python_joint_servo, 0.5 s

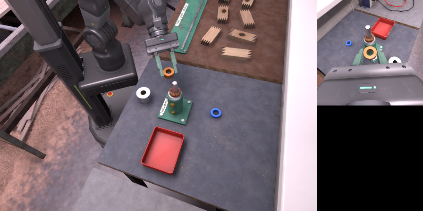R joints 38 10 126 -85 39 -59, 283 -359 145, 0 -80 -60, -100 0 -1, 38. Torso joints 369. Camera 182 -814 674, 5 53 -85, 97 -24 -9
arm.servo_j([0.664, 0.179, 2.203, -1.480, 0.678, -1.030])
arm.gripper.move(0.038)
torso.move(0.369)

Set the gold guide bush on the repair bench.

arm.servo_j([0.662, 0.425, 2.374, -1.957, 0.740, -0.405])
arm.gripper.move(0.028)
